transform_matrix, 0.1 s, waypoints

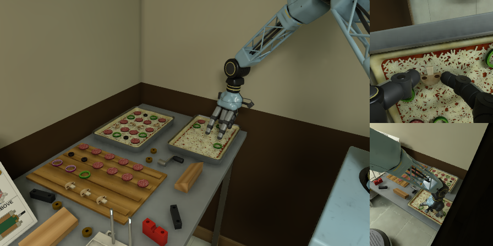R 653 -433 945, 0 2 -100, -1 100 2, 30, tips 0 -29 176, 30 113 166, 0 24 178, -30 112 166. Camera 175 573 1515, 51 -72 -46, -79 -61 8
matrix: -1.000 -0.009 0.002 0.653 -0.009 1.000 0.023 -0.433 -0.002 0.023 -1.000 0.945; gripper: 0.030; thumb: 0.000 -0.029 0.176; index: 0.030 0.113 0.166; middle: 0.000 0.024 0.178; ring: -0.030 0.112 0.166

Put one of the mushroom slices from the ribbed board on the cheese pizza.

matrix: -1.000 -0.009 0.002 0.653 -0.009 1.000 0.022 -0.433 -0.002 0.022 -1.000 0.942; gripper: 0.016; thumb: 0.000 -0.028 0.176; middle: 0.000 0.021 0.177; ring: -0.030 0.112 0.167
